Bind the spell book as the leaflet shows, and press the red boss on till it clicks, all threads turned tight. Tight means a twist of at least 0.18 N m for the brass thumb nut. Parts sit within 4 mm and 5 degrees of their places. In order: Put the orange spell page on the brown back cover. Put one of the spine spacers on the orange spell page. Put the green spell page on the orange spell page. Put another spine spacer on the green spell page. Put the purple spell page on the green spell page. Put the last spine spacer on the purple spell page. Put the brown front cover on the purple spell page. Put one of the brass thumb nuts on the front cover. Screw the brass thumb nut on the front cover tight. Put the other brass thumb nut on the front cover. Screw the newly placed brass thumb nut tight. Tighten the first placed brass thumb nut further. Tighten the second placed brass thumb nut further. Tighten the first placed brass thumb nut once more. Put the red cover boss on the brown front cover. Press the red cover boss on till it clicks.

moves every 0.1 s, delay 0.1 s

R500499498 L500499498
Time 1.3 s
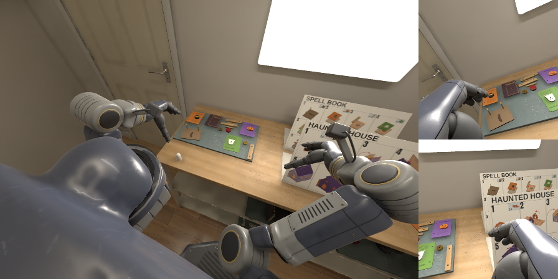C548 R572588316465581547578498562096t515488623i521606624m504606625r487607622l472604602e521604259 L470581348531593519482525405096t515512623i521394624m504394625r487393622l472396602e424613301 E539547

B501501502
B502503509
B504506518
B506508527
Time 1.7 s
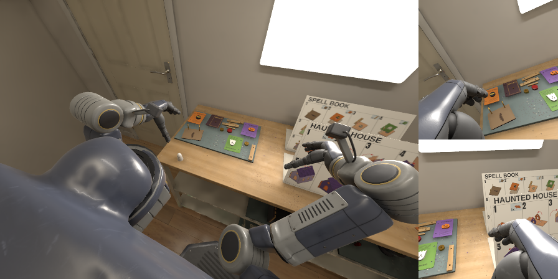C548 R572588316465581547578498562096t515488623i521606624m504606625r487607622l472604602e520604259 L470581348531593519482525405096t515512623i521394624m504394625r487393622l472396602e424613302 E539547

R499500500 B508511536
B510514544
B512517551
B513519558
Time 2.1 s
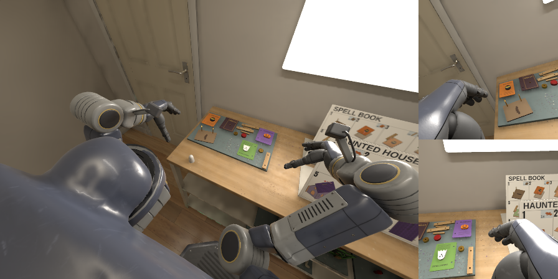C548 R572588316465581547578498562096t515488623i521606624m504606625r487607622l472604602e520604259 L470581348531593519482525405096t515512623i521394624m504394625r487393622l472396602e424613302 E539547

B514521564
B514523569
B515524573
B516525577
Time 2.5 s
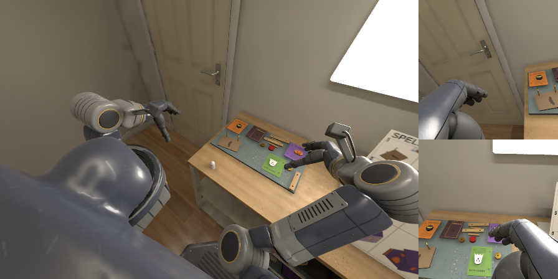C548 R572588316465581547578498562096t515488623i521606624m504606625r487607622l472604602e520604259 L470581347531593519482525405096t515512623i521394624m504394625r487393622l472396602e424613301 E539547

B517525579
B517526580
B517526581
B517526580
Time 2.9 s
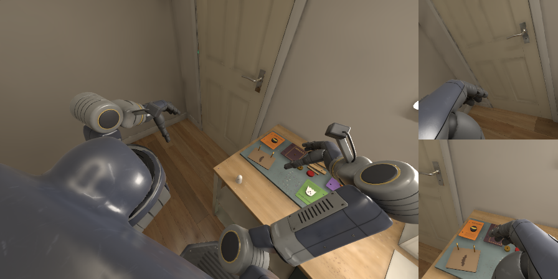C548 R572588316465581547578498562096t515488623i521606624m504606625r487607622l472604602e520604259 L470581347531593519482525405096t515512623i521394624m504394625r487393622l472396602e424613301 E539547

B517526578
B516525575
B515523571
B514521566
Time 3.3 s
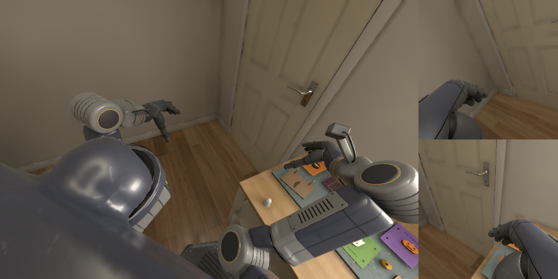C548 R572588315465581547578498562096t515488623i521606624m504606625r487607622l472604602e521604258 L470581347531593519482525405096t515512623i521394624m504394625r487393622l472396602e424612301 E539547

B513520561
L501499498 B512518554
B511515547
B509512540
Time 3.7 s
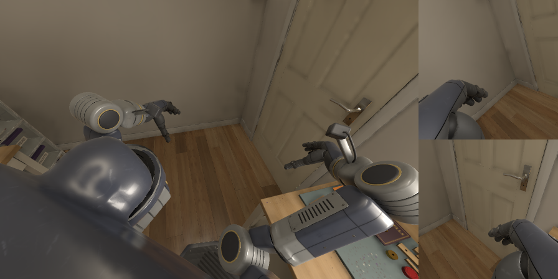C548 R572588315465581547578498562096t515488623i521606624m504606625r487607622l472604602e521604258 L470581347531593519482525405096t515512623i521394624m504394625r487393622l472396602e425612301 E539547

B507510532
B505507522
B503504513
B502501505
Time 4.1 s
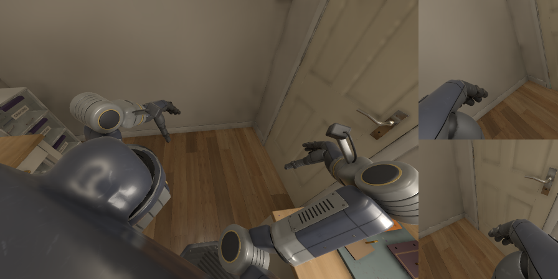C548 R572588315465581547578498562096t515488623i521606624m504606625r487607622l472604602e521604258 L470581347531593519482525405096t515512623i521394624m504394625r487393622l472396602e425612301 E539547

B509499501
B519497499
B524496500
B518497500
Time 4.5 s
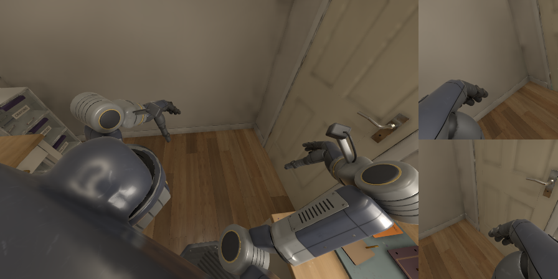C548 R573588316465581547578498562096t515488623i521606624m504606625r487607622l472604602e521604259 L470581348531593519482526405096t515512623i521394624m504394625r487393622l472396602e425613302 E539547

hold
hold
hold
hold
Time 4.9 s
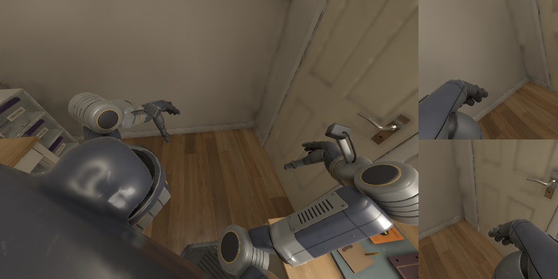C548 R572587315465581547578497562096t515488623i521606624m504606625r487607622l472604602e521604259 L470581347531593519482526405096t515512623i521394624m504394625r487393622l472396602e425613301 E539547

hold
hold
hold
hold
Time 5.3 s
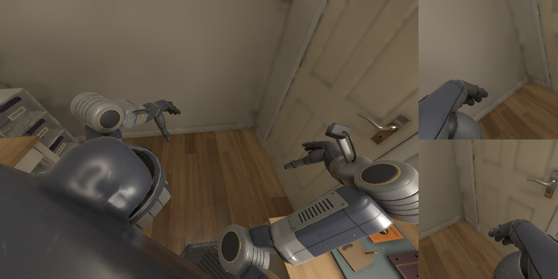C548 R572588316465581547578498562096t515488623i521606624m504606625r487607622l472604602e520604258 L470581348531593519482525405096t515512623i521394624m504394625r487393622l472396602e424612301 E539547

hold
hold
E495500
E477501
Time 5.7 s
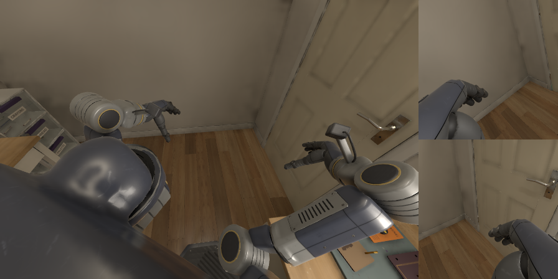C548 R572588316465581547578498563096t515488623i521606624m504606625r487607622l472604602e521604259 L470581347531593519483525405096t515512623i521394624m504394625r487393622l472396602e424613301 E539547

E449503
E416505
E387507
E364508
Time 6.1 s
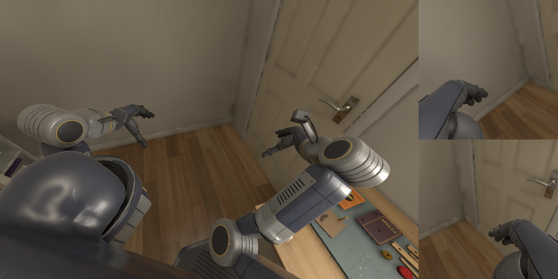C549 R543588334452581534555498583096t515488623i521606624m504606625r487607622l472604602e511604264 L436581333524593527512525404096t515512623i521394624m504394625r487393622l472396602e407612275 E521548

E350508
E345508
E351508
E366508
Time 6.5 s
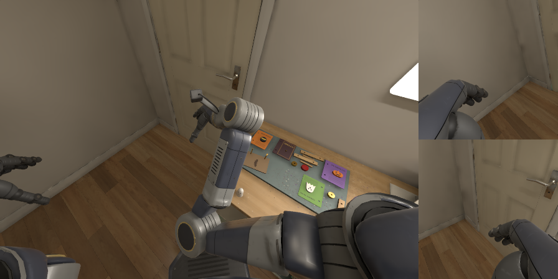C551 R472587340441581498493498600096t515488623i521606624m504606625r487607622l472604602e489603265 L387580274502593536568525431096t515512623i521394624m504394625r487393622l472396602e399612209 E483550

E390506
E420505
E454503
hold
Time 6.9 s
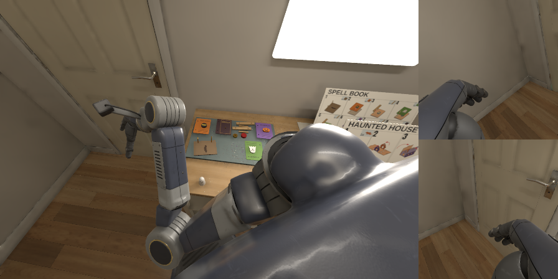C552 R432587320447581475454498589096t515488623i521606624m504606625r487607622l472604602e477603258 L380580226488593534590525464096t515512623i521394624m504394625r487393622l472396602e416611172 E460552

hold
hold
hold
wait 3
R501498501
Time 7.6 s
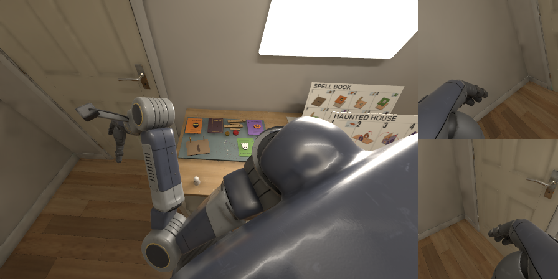C552 R429587318448581473452498588096t515488623i521606624m504606625r487607622l472604602e476603258 L380580223487593534591525466096t515512623i521394624m504394625r487393622l472396602e418611170 E459552

R500494502501500502500
R499489503501500504500e498500507
R498483505502500506500e497501512
R497479507503500507500e495499514
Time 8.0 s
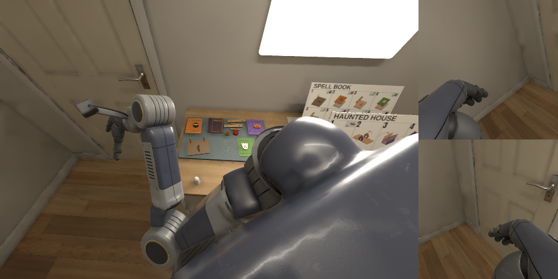C552 R428582320444579475452494588096t515488623i521606624m504606625r487607622l472604602e475602261 L380580223487593534591525466096t515512623i521394624m504394625r487393622l472396602e418611170 E459552

R496474507503500508500e494498517
R496469507504499509500e495498521
R497465508505499510500e495498524
R499462507505499511500e495498527
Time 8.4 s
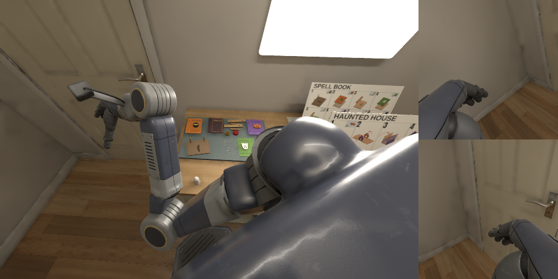C552 R426569324434572480453482586096t515488623i521606624m504606625r487607622l472604602e473601269 L380580223487593534591525466096t515512623i521394624m504394625r487393622l472396602e418611170 E459552

R500461505506498511500e496498531
R500460504508497511500e498498534
R501460502508496510500e500497537
R503462499509495509500e503497540
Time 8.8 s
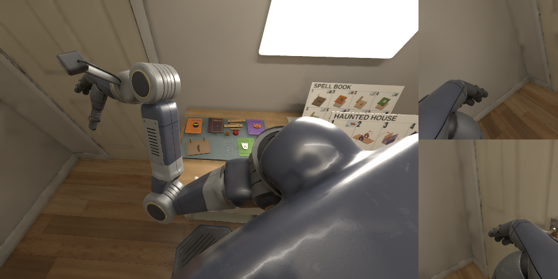C552 R425551325425564484453465581096t515488623i521606624m504606625r487607622l472604602e472600284 L380580223487593534591525466096t515512623i521394624m504394625r487393622l472396602e418611170 E459552

R504466496509494508500e507497542
R504471493509494505500e510496543
R504478491509494503500e515496545
R504486490509493500500e518495545
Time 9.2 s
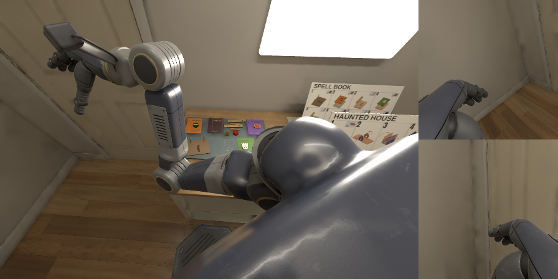C552 R425538323421560487450450571096t515488623i521606624m504606625r487607622l472604602e477598303 L380580223487593534591525466096t515512623i521394624m504394625r487393622l472396602e418611170 E459552

R504494490509493497500e522494545
R504501493509493495500e527493545
R506506498510494493500e531492544
R508508505511496492500e534488542
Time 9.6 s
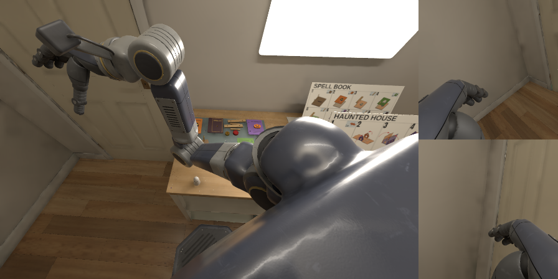C552 R427538320428569489439446558096t515488623i521606624m504606625r487607622l472604602e489594323 L380580223487593534591525466096t515512623i521394624m504394625r487393622l472396602e418611170 E459552

R510509511513498491500e537486539
R512512515514499490500e541485536
R514515518512499489500e544484533
R516520521510500488500e546484528
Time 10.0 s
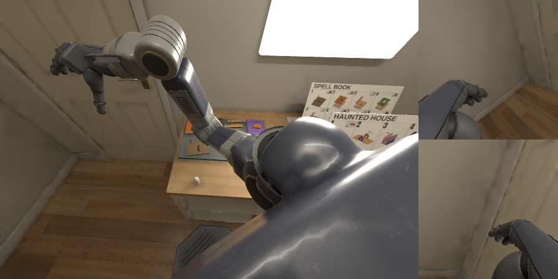C552 R432545326440580502429446546096t515488623i521606624m504606625r487607622l472604602e507588338 L380580223487593534591525466096t515512623i521394624m504394625r487393622l472396602e418611170 E459552

R518524522509500487500e548484523
R520528523507501486500e548484518
R522530524504502486500e549484514
R525531524502502486500e549484509
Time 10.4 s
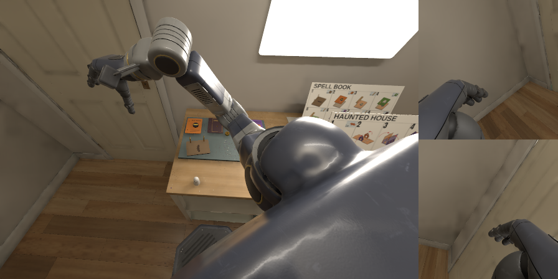C552 R440557337459590511420458542096t515488623i521606624m504606625r487607622l472604602e528581346 L380580223487593534591525466096t515512623i521394624m504394625r487393622l472396602e418611170 E459552

R527531523500503486500e546484505
R529530522499504486500e543484502
R530529520498504487500e540486499
R529528518497504489500e538487496
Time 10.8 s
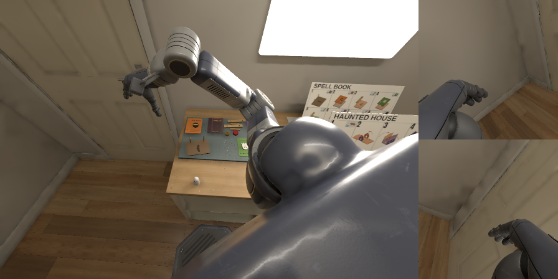C552 R454572346479597511415476547096t515488623i521606624m504606625r487607622l472604602e548574347 L380580223487593534591525466096t515512623i521394624m504394625r487393622l472396602e418611170 E459552

R529526516496504490500e534488494
R528523513496504491500e530489493
R526520510496504492500e525490493
R523517508496504493500e520492494
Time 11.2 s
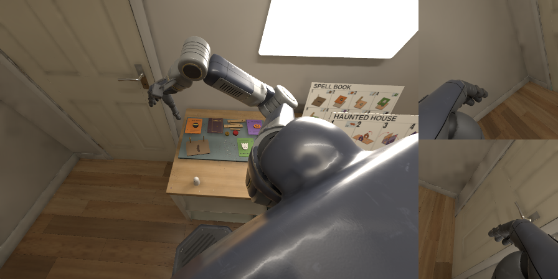C552 R466583352493600505416491553096t515488623i521606624m504606625r487607622l472604602e561570343 L380580223487593534591525466096t515512623i521394624m504394625r487393622l472396602e418611170 E459552

R519513506496503495500e518493494
R515510504497503496500e515493495
R511507503498502497500e508495497
R507504501499501498500e506498498
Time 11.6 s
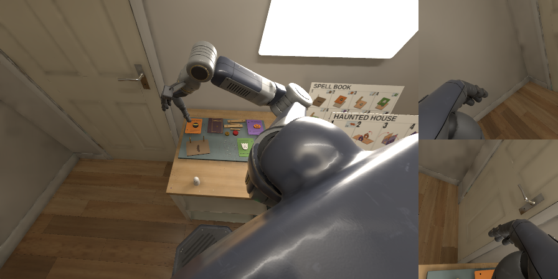C552 R473588354499600500418499557096t515488623i521606624m504606625r487607622l472604602e567567341 L380580223487593534591525466096t515512623i521394624m504394625r487393622l472396602e418611170 E459552

R504501500
hold
hold
hold
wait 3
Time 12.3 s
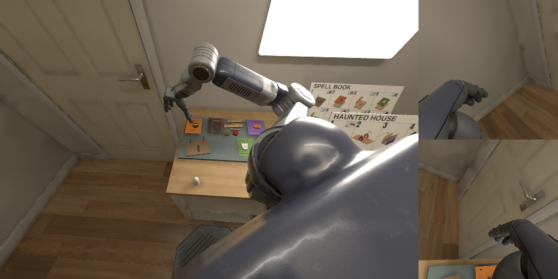C552 R474588354500600500418500557096t515488623i521606624m504606625r487607622l472604602e568567341 L380580223487593534591525466096t515512623i521394624m504394625r487393622l472396602e418612170 E459552

R501499498
hold
R501499499
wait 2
Ri499500500m500496500
Ri497500500m500476497r500484501l500495502
Ri496500500m501449480r500456492l502471507
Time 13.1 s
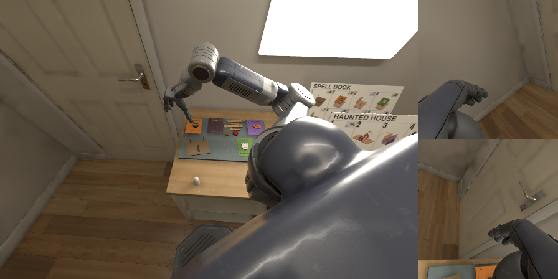C552 R474588354500600500418500557096t515488623i521606624m504604625r487606622l472604602e568567341 L380580223487593534591525466096t515512623i521394624m504394625r487393622l472396602e418612170 E459552

Ri495500500m502444456r502437465l506442492
Rm502464456r503451448l507441464
Rm501487472r502477456l505465455
Rm501497491r501496479l501492465
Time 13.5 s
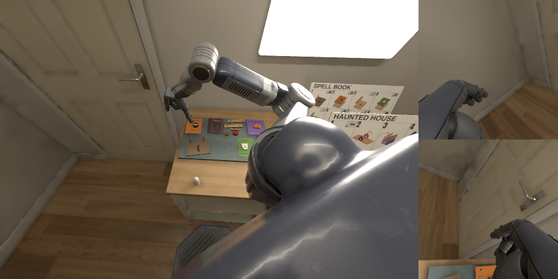C552 R474588354500600500418500557072t515488623i515605624m506545582r490540581l479540584e568567341 L380580223487593534591525466096t515512623i521394624m504394625r487393622l472396602e418612170 E459552

Rm500499495r500500495l500500488
Rr500500498l501500498
Rr500501496l501500497
R501498501502499502500t500506502i500488502
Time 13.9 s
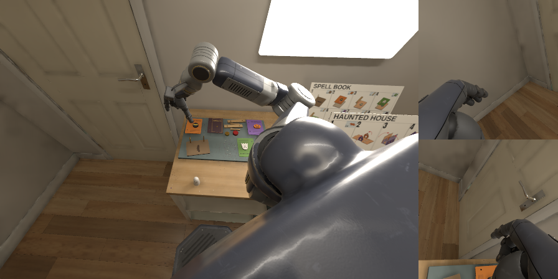C552 R474588354500600500418500557071t515488623i515605624m506544575r490540569l479538563e568567341 L380580223487593534591525466096t515512623i521394624m504394625r487393622l472396602e418612170 E459552

R503495506508497505500t500512501i500483498
R506494513516494508500i500484497
R508497520522491511500t500511499i500488488
R509503527525489511500t500509495i501488484e526534471
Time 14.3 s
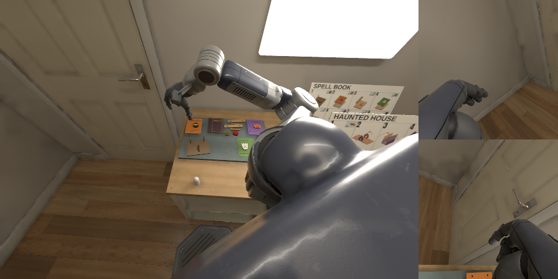C552 R475586359491598517415484550051t515499624i515587622m506544575r490540566l479539559e575575334 L380580223487593534591525466096t515512623i521394624m504394625r487393622l472396602e418612170 E459552

R511510536524487508500t500511489i501491487
R511519542518486504500t500512484i500497494
R510530544507487497500t500510486i500499499
R508538542497488491500t499502499i500497499m500500499
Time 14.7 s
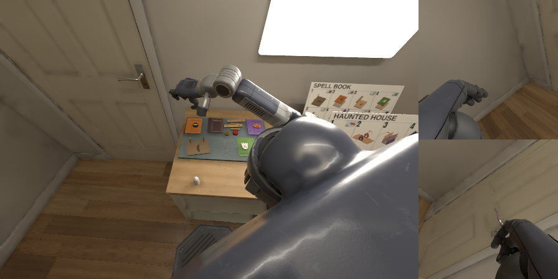C552 R479592376477588541410465525031t516514612i516577608m506544575r490540566l479539559e581585325 L380579223487593534591525466096t515512623i521394624m504394625r487393622l472396602e417611170 E459552

R506544537489489488500t499498502i500499500
R504548531484490487500t500500499i500499499e476491523
R503550525483492487500t501505496i500498500m500500499r500500499l500500499e471493523
R503553520485493489500t501508496i501495499m500500497r500500497l500500497e468500520
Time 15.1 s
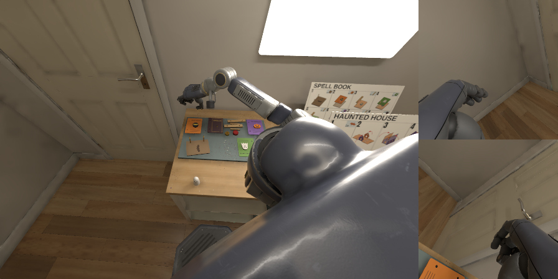C552 R482613391488597520402485515029t515515610i516575607m506544574r490540566l479539559e572582334 L380580223487593534591525466096t515512623i521394624m504394625r487393622l472396602e418611170 E459552

R503555515487494491500t501501498i500501501m500500501r500500501l500500501e468507515
R503551511490496493500r500500501l500500501e471509510
R502541507494498496500e478509505
R501527504498499498500
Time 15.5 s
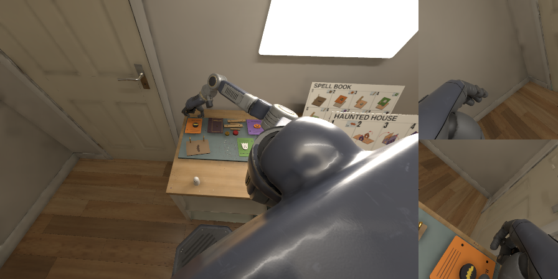C552 R484636396499600501400499508026t516518607i516575608m506543574r490540566l479539559e560585339 L380580223487593534591525466096t515512623i521394624m504394625r487393622l472396602e418611170 E459552

R501512501
hold
hold
hold
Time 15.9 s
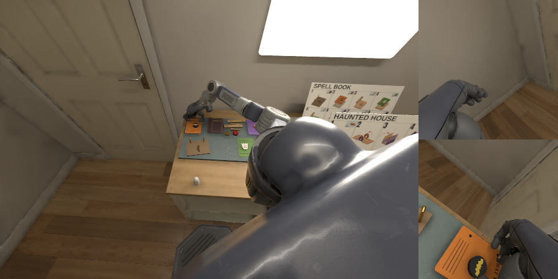C552 R484641397500600500400500508027t516517607i516576608m506544575r490540566l479539559e558587339 L380580223487593534591525466096t515512623i521394624m504394625r487393622l472396602e418611170 E459552

R501505500
R502511501
R501514500499500500500
R501513500
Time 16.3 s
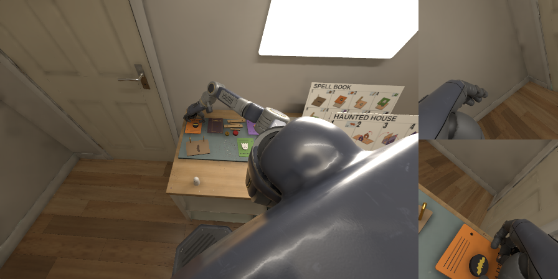C552 R484645398500600500400500508027t516517607i516576608m506544575r490540566l479539559e557589338 L380580223487593534591525466096t515512623i521394624m504394625r487393622l472396602e418611170 E459552

R501511499
R500509499
R500506499
R500504500
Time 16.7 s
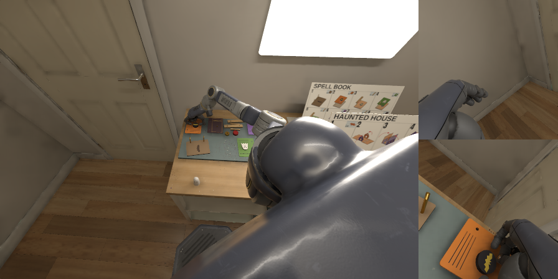C552 R484650398500600499400500508027t516517607i516576608m506544575r490540566l479539559e556590338 L380580223487593534591525466096t515512623i521394624m504394625r487393622l472396602e418611170 E459552

Ri500501500
R501501499
hold
hold
R501500499t500505500i500495500
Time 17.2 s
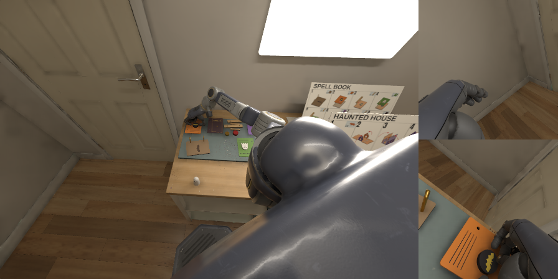C552 R484650398500600500400500508027t516517607i517576607m506544575r490540566l479539559e556591338 L380580223487593534591525466096t515512623i521394624m504394625r487393622l472396602e418611170 E459552

R501498499
hold
Rt501502500i501495501
Ri501495501
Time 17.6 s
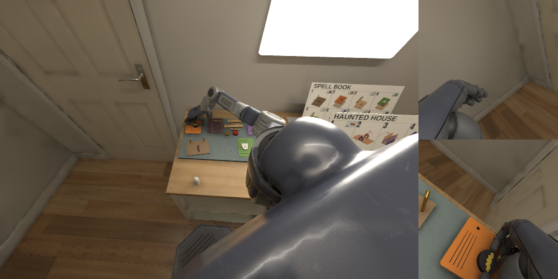C552 R484650398500600499400500508020t516522607i517570608m506544575r490540566l479539559e556591338 L380580223487593534591525466096t515512623i521394624m504394625r487393622l472396602e418611170 E459552

hold
Rt500498500i500499499
R500497500t499502499i500498498m500500498r500500498l500500499
R500494500t499505498i500496497m500500497r500500497l501500497
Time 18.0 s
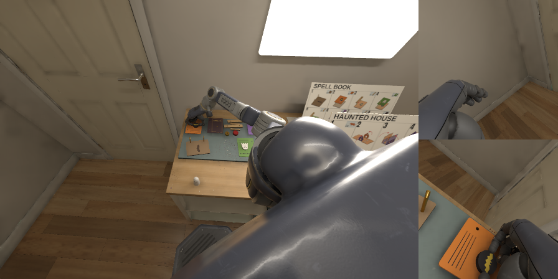C552 R484649398500600500400500508019t517521607i517568608m506544574r490540566l479539559e556590338 L380580223487593534591525466096t515512623i521394624m504394625r487393622l472396602e418611170 E459552

R501491499t500505498m500500497
R501488499t501506498i501493498m500500497r500500497l501501497e504494502
R501483499m500500497r500500497l501500497e505491503
R500480499m500500497e505490502
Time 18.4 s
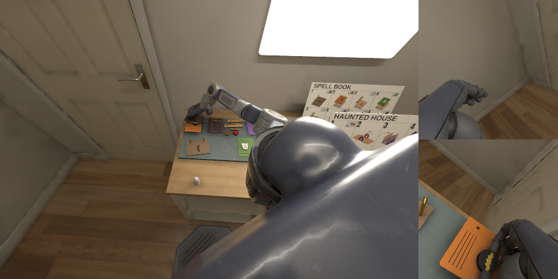C552 R484644398500600500400500508017t517524606i517568607m506544570r490540562l479540556e557588339 L380580223487593534591525466096t515512623i521394624m504394625r487393622l472396602e418611170 E459552

R500478499m500500497r500500497l500500498
R500480499m500500497l500500498
R501487499
Rm500500497r500501498l500501498
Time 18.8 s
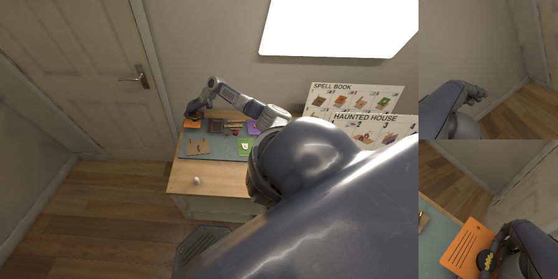C552 R484636398500600500400500508016t518524607i517568608m506544567r490540559l479539553e559584340 L380580223487593534591525466096t515512623i521394624m504394625r487393622l472396602e418611170 E459552

hold
hold
R502498494500508500500t499504498m500501498r499501499l500501499
R503496487500516500500
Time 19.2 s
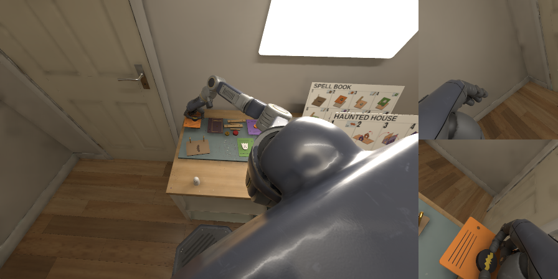C552 R484636397500600499401500512016t518524607i517568608m506544564r490541557l479541552e561585339 L380580223487593534591525466096t515512623i521394624m504394625r487393622l472396602e418611170 E459552

R506495479500522500500e529502485
R506496473499527500500r500501499e531500483
R506497471499529501500
R506498470499529500500
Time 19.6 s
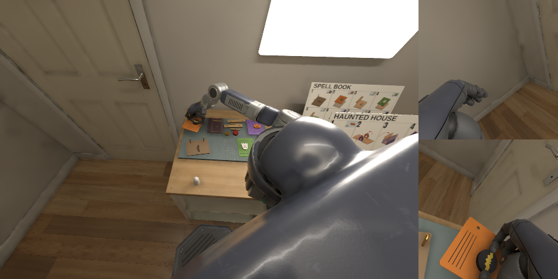C552 R486635387500600499412500548017t517524607i517568608m506545563r490542556l478541551e573586331 L380580223487593534591525466096t515512623i521394624m504394625r487393622l472396602e418611170 E459552

R506499470499529500500
R506500470499530500500
R507500471498530500500
R507500471498529499500
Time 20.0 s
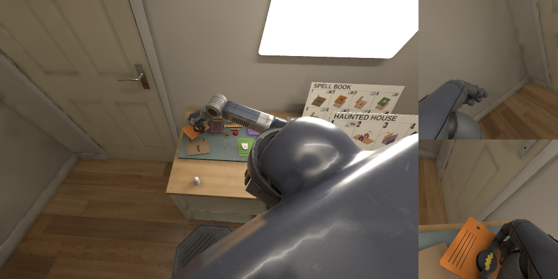C552 R489635373499600497442501581017t517524607i517568608m506545563r490542556l478541551e578591324 L380580223487593534591525466096t515512623i521394624m504394625r487393622l472396602e418611170 E459552

R506501472499529499500
R506503474499529499500e488517497
R505504480499524499500
R504504486499517499500
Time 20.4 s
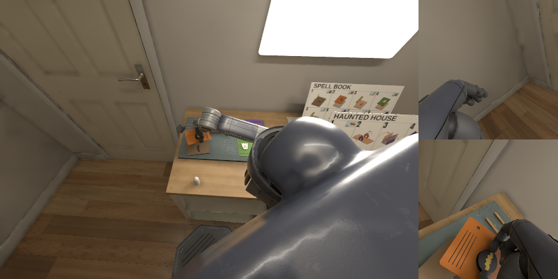C552 R491636363498600497479503598017t517524607i517568608m506545563r490542556l478541551e574598322 L380580223487593534591525466096t515512623i521394624m504394625r487393622l472396602e418611170 E459552

R503503492499509499500
hold
hold
hold
hold
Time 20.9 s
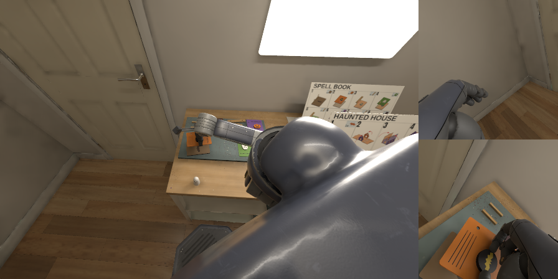C552 R491637361499600496486504599017t517524607i517568608m506545563r490542556l478541551e572600322 L380580223487593534591525466096t515512623i521394624m504394625r487393622l472396602e418611170 E459552

R498500496
R496500492500501500500
R496500490
R497500492
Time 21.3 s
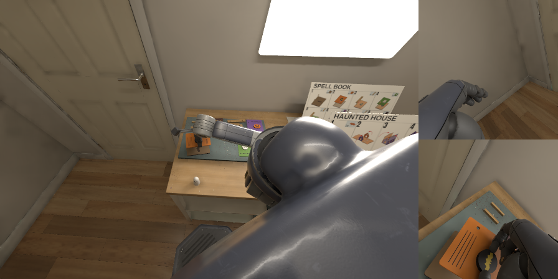C552 R490637358499600496487504599017t517524607i517568608m506545563r490542556l478541551e571601322 L380580223487593534591525466096t515512623i521394624m504394625r487393622l472396602e418611170 E459552

R499500495
R500500498
hold
hold
hold
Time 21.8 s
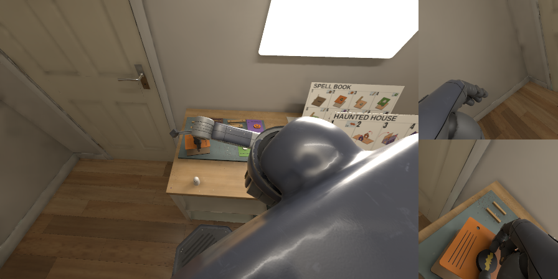C552 R489637357499600496487504599017t517524607i517568608m506545563r490542556l478541551e570602322 L380580223487593534591525466096t515512623i521394624m504394625r487393622l472396602e418611170 E459552

R500501499
hold
R501502499
hold
R501501499
